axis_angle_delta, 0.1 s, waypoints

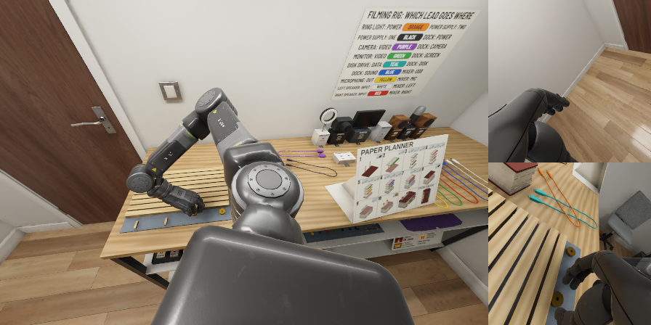R 281 -361 49, 0 0 -100, -98 -19 0, 34, tips 15 22 124, 24 71 125, 7 71 125, -10 40 66, -21 39 60. L 271 341 515, 0 0 -100, -100 0 0, 96, tips 15 12 123, 21 -106 124, 4 -106 125, -13 -107 122, -28 -104 102. Base. Head -77 44. Camera 13 -80 621, 15 -70 -69, -97 -22 1

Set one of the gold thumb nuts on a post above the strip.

right position: -0.2 0.0 -2.6; rotation: -0.19 -0.43 0.88 0.3; gripper: 3.4; thumb: 0.0 0.0 0.0; index: 0.0 0.0 0.0; middle: 0.0 0.0 0.0; ring: 0.0 0.0 0.0; little: 0.0 0.0 -0.1
left rotation: -0.91 0.25 0.32 0.2
base: 0.0 0.0 0.0
head: 0.2 0.0
